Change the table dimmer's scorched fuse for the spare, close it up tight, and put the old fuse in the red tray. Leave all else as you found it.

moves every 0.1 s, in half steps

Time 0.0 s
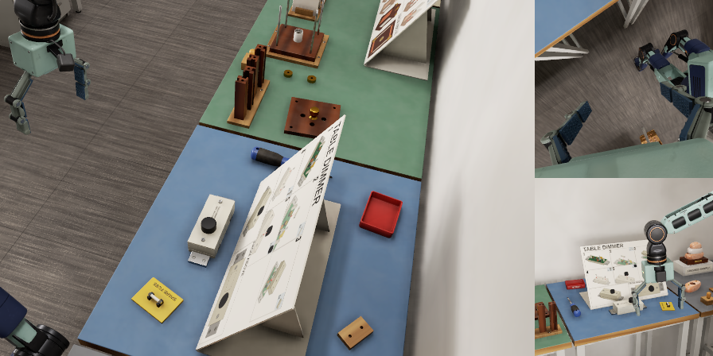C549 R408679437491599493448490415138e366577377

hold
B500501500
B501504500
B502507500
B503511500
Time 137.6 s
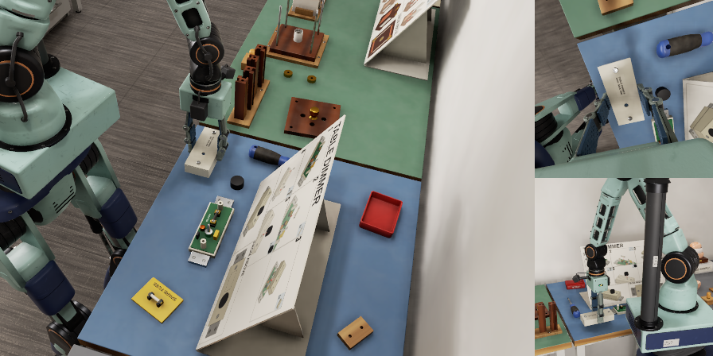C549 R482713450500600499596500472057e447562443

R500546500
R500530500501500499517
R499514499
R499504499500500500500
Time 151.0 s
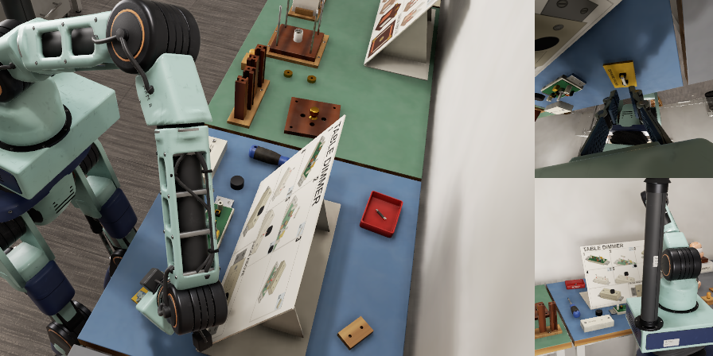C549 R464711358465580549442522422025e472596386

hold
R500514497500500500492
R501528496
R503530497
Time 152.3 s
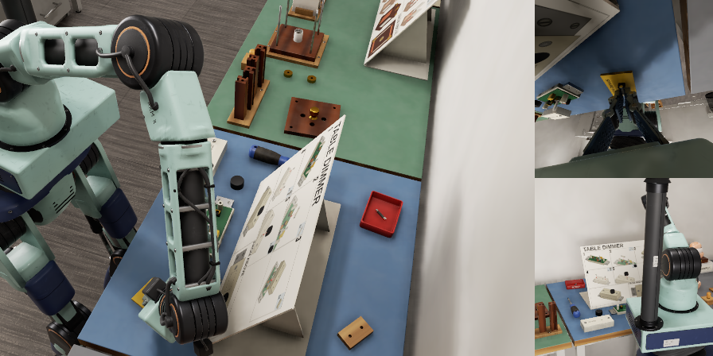C549 R465718357465580549442522422005e473601384

hold
hold
hold
R500476500
R501452501500496497500
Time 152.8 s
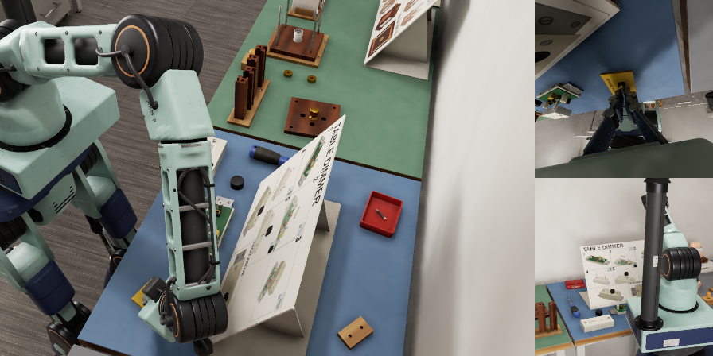C549 R465716357465580549442522422005e473599384

R509440517495476487500
R517438532493456478500
R512440538490442475500e466404588
R499446534488436475500e453406590
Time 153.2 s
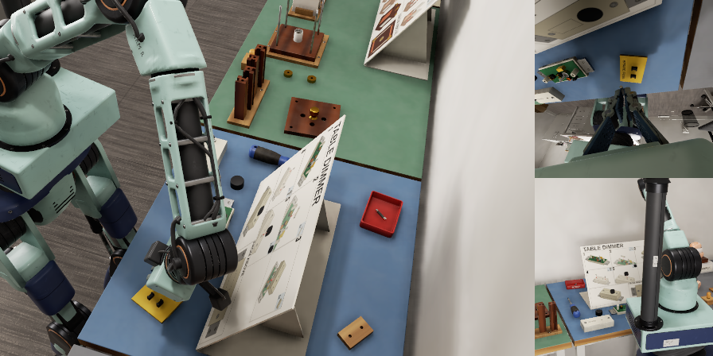C549 R467703363465587534470524408005e467581398

R495450536486434479500
R495454538485434484500
R501460544483436489500
R509466549481438494500
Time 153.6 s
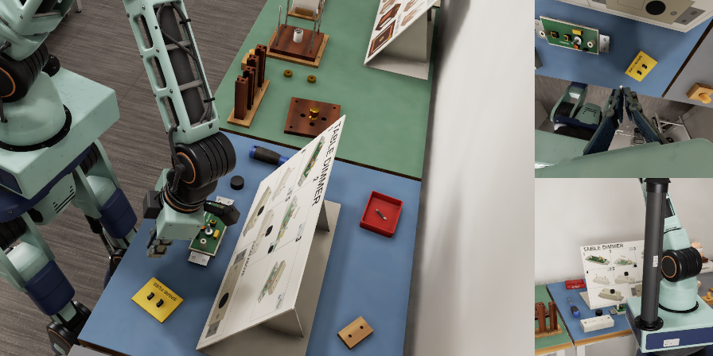C549 R466693371467594505522513403005e452563416

R518474554480440498500
R525480558480442501500
R533486565479444505500
R540492569478444509500
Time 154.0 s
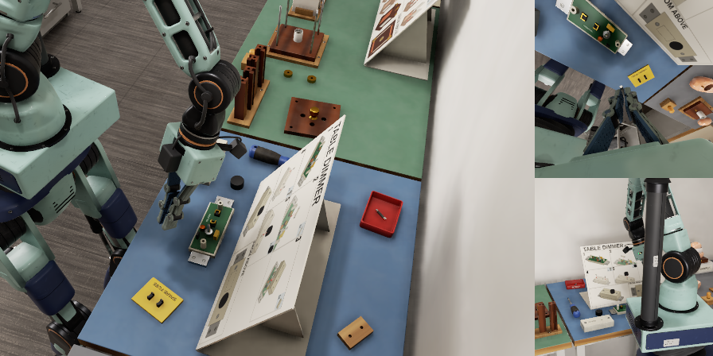C549 R471688384471593477562499421005e442557431

R546504572475448512500e508518580
R550516570475452512500e525534588
R553532570474452517500
R552548564475456518500
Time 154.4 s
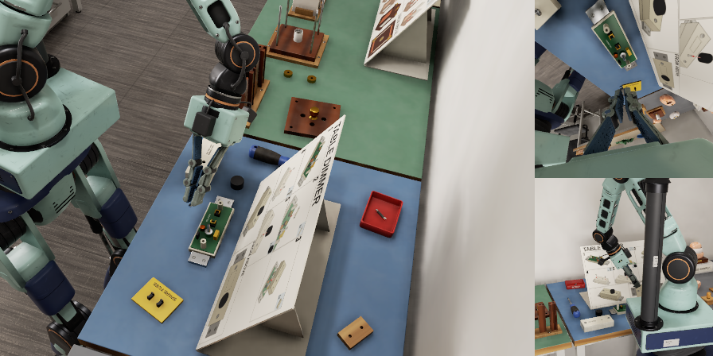C549 R482691400476583449587495451005e447564449

R547566549477464517500
R535576532482472514500
R519570515490484508500
R507558504
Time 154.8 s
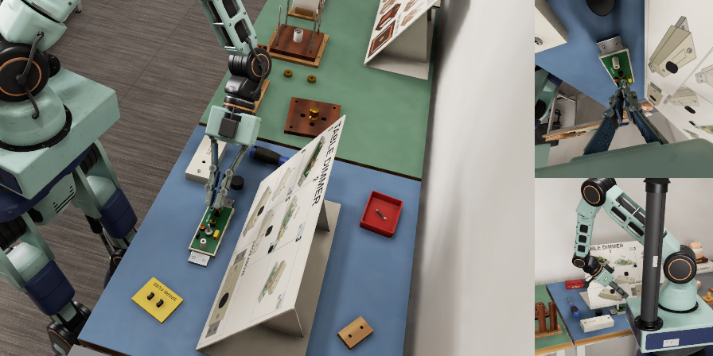C549 R490706408480571433596500471005e458582466

R501542501501498499500
R500528500
R500514500
hold
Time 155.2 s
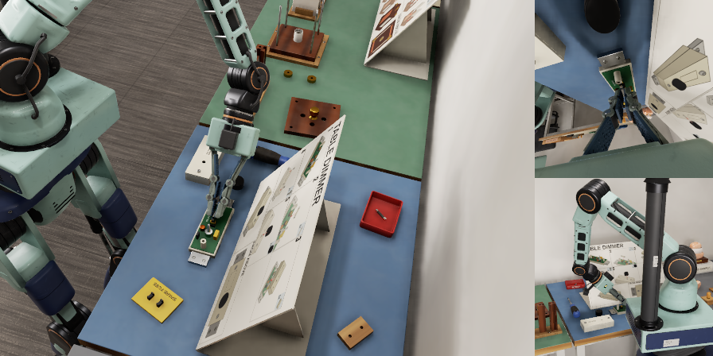C549 R491713408481572433596500472005e461587467

hold
hold
R500500500
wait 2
R500502503
R500504503
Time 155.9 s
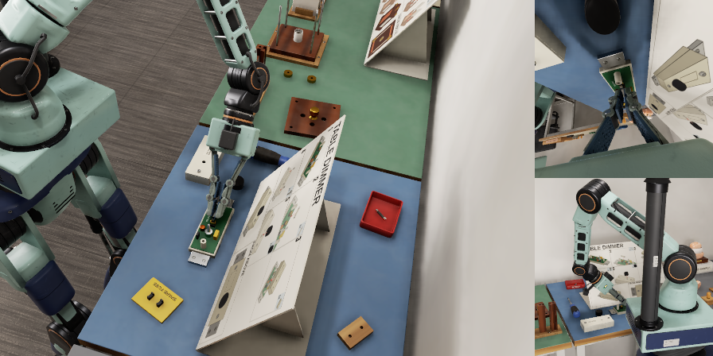C549 R491713408481572433596500472005e462587467

R500506503
R501506501
R501504501
R501504501503500500500
